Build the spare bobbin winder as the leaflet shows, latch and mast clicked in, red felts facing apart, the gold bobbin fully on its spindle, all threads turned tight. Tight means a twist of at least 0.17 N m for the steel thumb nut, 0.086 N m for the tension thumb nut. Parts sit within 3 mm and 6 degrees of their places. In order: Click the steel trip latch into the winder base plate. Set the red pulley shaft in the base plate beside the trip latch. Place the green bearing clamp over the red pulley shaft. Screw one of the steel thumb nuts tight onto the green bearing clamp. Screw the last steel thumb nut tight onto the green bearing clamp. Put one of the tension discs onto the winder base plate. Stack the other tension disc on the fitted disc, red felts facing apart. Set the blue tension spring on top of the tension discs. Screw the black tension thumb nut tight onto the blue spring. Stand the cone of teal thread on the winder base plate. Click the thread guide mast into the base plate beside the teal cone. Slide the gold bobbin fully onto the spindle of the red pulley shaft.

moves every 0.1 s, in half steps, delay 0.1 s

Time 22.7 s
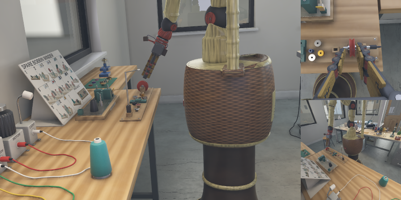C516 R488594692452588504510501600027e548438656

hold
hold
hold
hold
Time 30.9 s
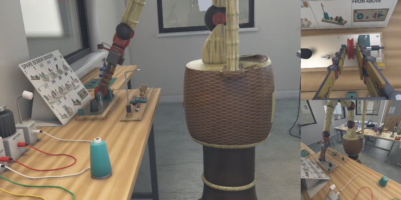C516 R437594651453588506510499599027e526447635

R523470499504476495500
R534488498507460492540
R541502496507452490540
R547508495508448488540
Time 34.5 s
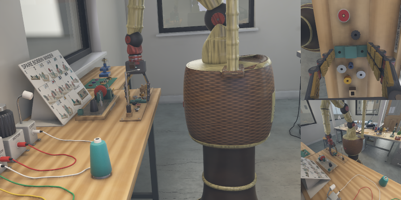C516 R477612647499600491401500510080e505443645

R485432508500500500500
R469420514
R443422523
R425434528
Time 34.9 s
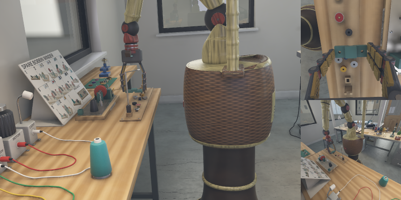C516 R472597649498600491401499510080e513434643

R413448533
R408458535
R406466535
R407472533499500502500
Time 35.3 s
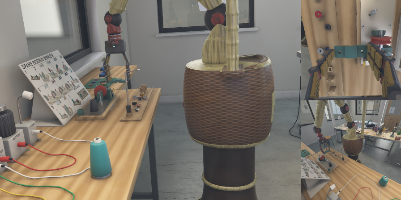C516 R452587656500600491401501510080e513433644

R418486530
R432500526
R459516517
R485524508
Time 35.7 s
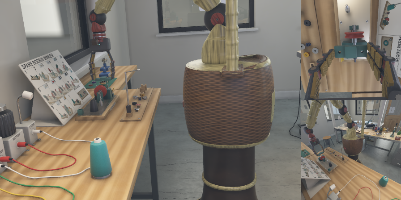C516 R435586662500600491401501510080e505439647

R499516502
hold
hold
hold
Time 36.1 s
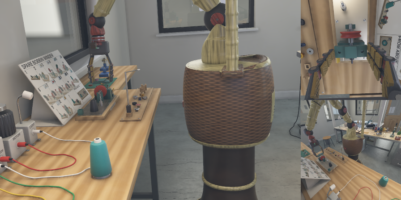C516 R434589662499600491401500510080e502442648

hold
R502502501
R502506501
R502506501501500498500
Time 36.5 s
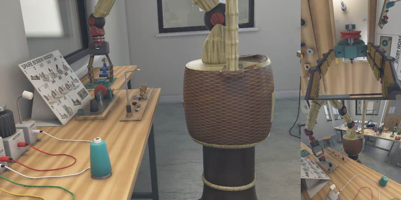C516 R434590662499600491401500510080e502442648

R502502501
R502502501
R502502501
R502502501
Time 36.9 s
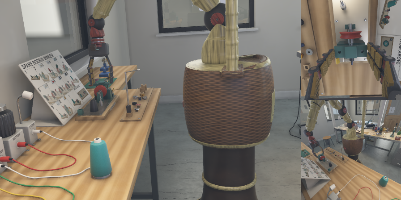C516 R434591662500600491401501510080e500444648

R502502501
R502504501
R502506501
R504506501
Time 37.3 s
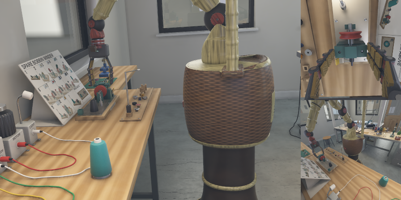C516 R434593662500600491401501510080e500444648

R504506501
R502506501
R502506501
R502506501
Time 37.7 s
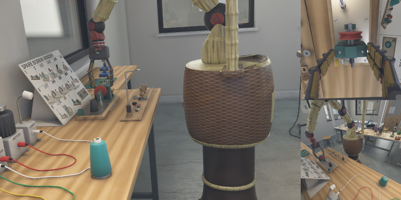C516 R434595662500600491401501510080e499446649

R502504501
R502504501
R502504501
R504502501
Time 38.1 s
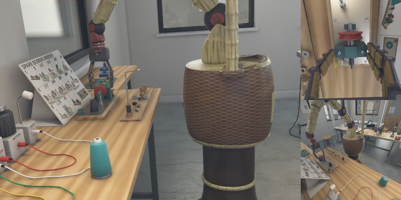C516 R434597662500600491401500510080e498447649

R504502501
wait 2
R502502501500500500510
R504500501
hold
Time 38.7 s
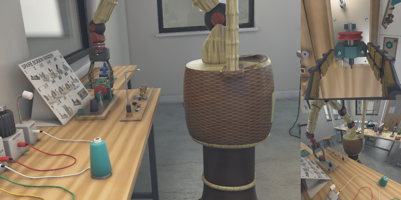C516 R434597662499600491401500510080e498447649

hold
R502496501
hold
hold
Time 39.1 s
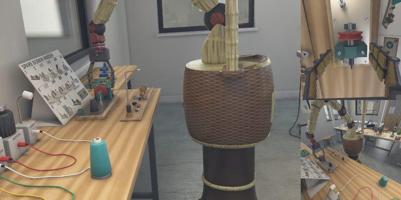C516 R434597662499600491401500510090e497447649

hold
R502478501
R506460502500502500500
R529448502502508501500
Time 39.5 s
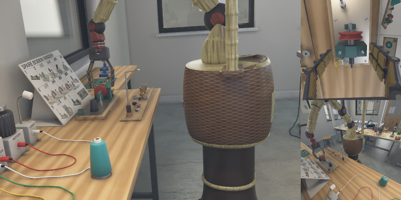C516 R434595662499600491401500511090e498446649

R560452501504512499460
R580470503504514499460
R593492505504514499460
R597512504503512497500
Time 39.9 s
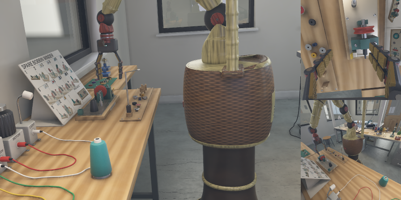C516 R447587663498600494402499520090e509437646

R593520503503512497500
R587532503505512497460
R577542502505512497460
R556552500505512497460
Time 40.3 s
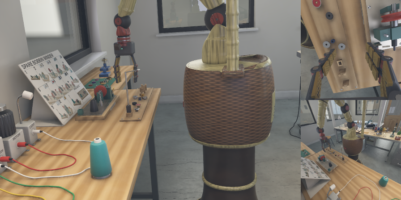C516 R467593663499600497404500529070e516433647

R533554501504510499500
R516544501502506499500
R508530500
R502514501
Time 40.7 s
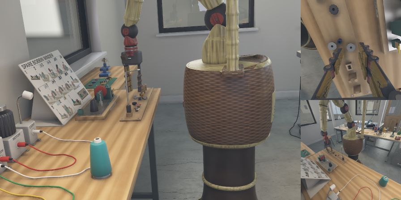C516 R473604663500600500406500535034e511438649

hold
hold
hold
R501510498
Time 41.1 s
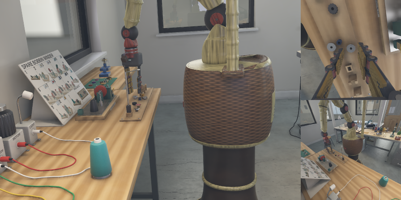C516 R473606663500600500406500535034e509440650

R501522498
R501522498
R502516499502500501480
hold
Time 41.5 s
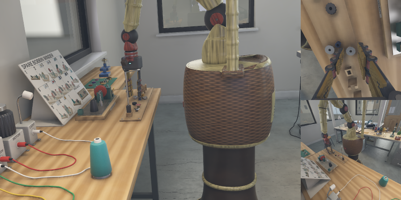C516 R473610663500600500406500535034e506442651

Re488504507
R502496501
hold
hold
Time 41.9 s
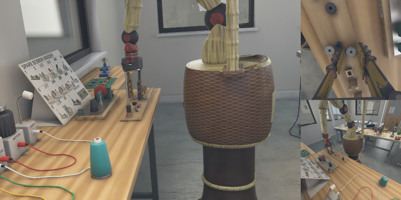C516 R473611663500600501406500535028e505443651

hold
hold
hold
R500478500500496500500
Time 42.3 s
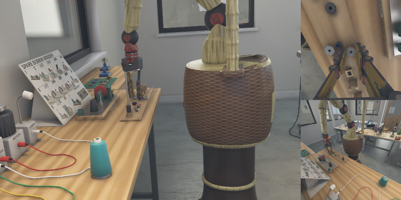C516 R473611663500600501406500535022e505443651

R498458501500490500500
R487442500500480500500
R477436499498472499500
R460438501498466499500
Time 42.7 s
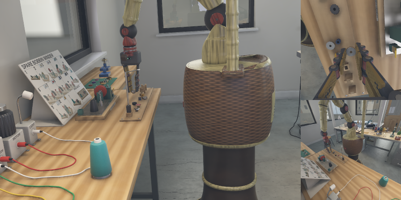C516 R471602663500600501403500524022e510438649

R445448502500464500500
R432458503500464500500
R425464501500464500500
R416470500499464502500
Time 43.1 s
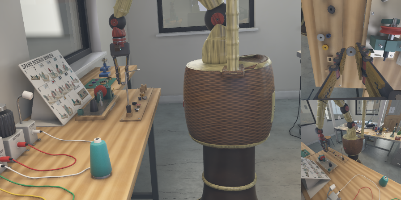C516 R458591663500600500400500497022e513434646

R412474501499466502500
R412478501499466502500
R415480500499466502500
R429486500499468502500
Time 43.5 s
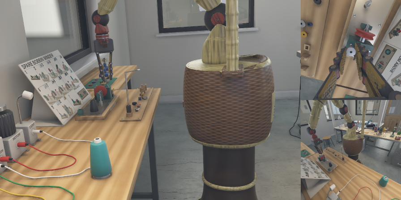C516 R438586663500600500404500471022e506438644

R443492502499474502500
R466504500499484502500
R485514500499490502500
R499510502
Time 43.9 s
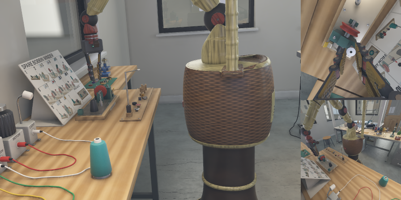C516 R427587663500600500411500455022e500443645

hold
hold
hold
R502498501
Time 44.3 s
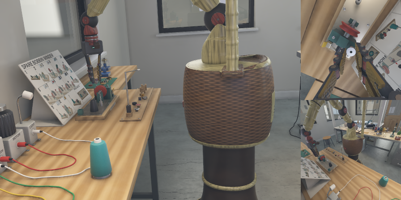C516 R427588663499600500411499454022e499444645

R502502499
R502506499502500501500
R502506499
R502504499
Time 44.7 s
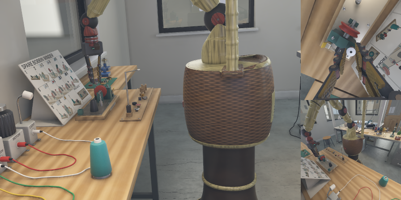C516 R427589663499600500411500454022e499444645

R504502501
R503502503
R501502502
R502502501
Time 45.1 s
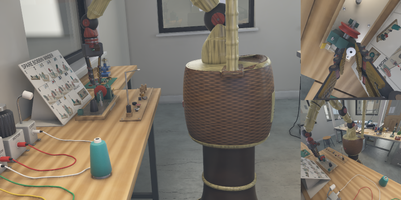C516 R427590662499600500411500454022e498445645

R502504501
R502506501
R502504501
R501506502500500500500
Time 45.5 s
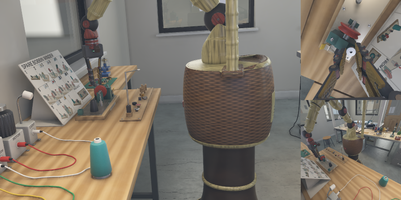C516 R427592662499600501411500454022e497446645

R501508502
R501498502
hold
hold
